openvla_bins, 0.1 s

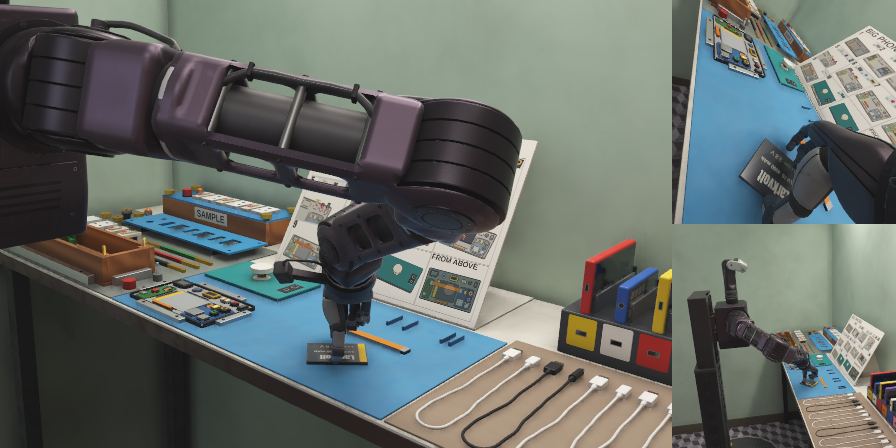R -1 161 914, -3 97 24, -2 -24 97, 41, tips 12 3 97, 12 76 98, 5 37 62, -8 34 55, -18 33 50. Base. Camera 387, 3 -97 -24

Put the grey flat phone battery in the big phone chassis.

128 130 129 128 128 128 129 128 128 128 128 128 128 128 128 128 128 128 128 128 128 128 128 128 128
